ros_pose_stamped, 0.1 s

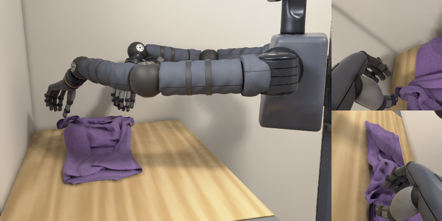R 608 7 916, 6 4 -100, -9 100 3, 36, tips 15 21 124, 21 72 125, 4 72 125, -13 73 121, -28 75 109. L 806 142 917, 29 3 -96, -85 47 -24, 36, tips 15 -21 125, 21 -73 125, 4 -72 125, -12 -73 121, -28 -75 109. Base. Camera -29 1234 1226, 36 -90 -23, -93 -37 -2
right_pose: {position: {x: 0.6077, y: 0.0070, z: 0.9160}, orientation: {x: -0.045, y: 0.998, z: 0.016, w: 0.030}}
right_gripper: {position: 0.0357}
right_thumb: {thumb_x: 0.0152, thumb_y: 0.0214, thumb_z: 0.1241}
right_index: {index_x: 0.0210, index_y: 0.0719, index_z: 0.1249}
right_middle: {middle_x: 0.0037, middle_y: 0.0724, middle_z: 0.1247}
right_ring: {ring_x: -0.0126, ring_y: 0.0726, ring_z: 0.1213}
right_little: {little_x: -0.0276, little_y: 0.0752, little_z: 0.1090}
left_pose: {position: {x: 0.8059, y: 0.1421, z: 0.9170}, orientation: {x: -0.512, y: 0.847, z: -0.064, w: 0.131}}
left_gripper: {position: 0.0363}
left_thumb: {thumb_x: 0.0152, thumb_y: -0.0212, thumb_z: 0.1247}
left_index: {index_x: 0.0210, index_y: -0.0728, index_z: 0.1254}
left_middle: {middle_x: 0.0045, middle_y: -0.0723, middle_z: 0.1248}
left_ring: {ring_x: -0.0124, ring_y: -0.0726, ring_z: 0.1215}
left_little: {little_x: -0.0278, little_y: -0.0747, little_z: 0.1091}
base: {forward: 0.0000, left: 0.0000, turn_left: 0.000}

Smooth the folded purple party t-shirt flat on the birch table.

right_pose: {position: {x: 0.6083, y: 0.0069, z: 0.9156}, orientation: {x: -0.044, y: 0.998, z: 0.016, w: 0.029}}
right_thumb: {thumb_x: 0.0151, thumb_y: 0.0215, thumb_z: 0.1241}
right_index: {index_x: 0.0210, index_y: 0.0720, index_z: 0.1255}
right_ring: {ring_x: -0.0124, ring_y: 0.0733, ring_z: 0.1218}
right_little: {little_x: -0.0275, little_y: 0.0753, little_z: 0.1089}
left_pose: {position: {x: 0.8069, y: 0.1413, z: 0.9161}, orientation: {x: -0.511, y: 0.847, z: -0.064, w: 0.131}}
left_gripper: {position: 0.0362}
left_thumb: {thumb_x: 0.0151, thumb_y: -0.0212, thumb_z: 0.1242}
left_index: {index_x: 0.0209, index_y: -0.0734, index_z: 0.1252}
left_middle: {middle_x: 0.0045, middle_y: -0.0721, middle_z: 0.1248}
left_ring: {ring_x: -0.0130, ring_y: -0.0718, ring_z: 0.1213}
left_little: {little_x: -0.0283, little_y: -0.0740, little_z: 0.1094}
base: {forward: 0.0000, left: 0.0000, turn_left: -0.001}
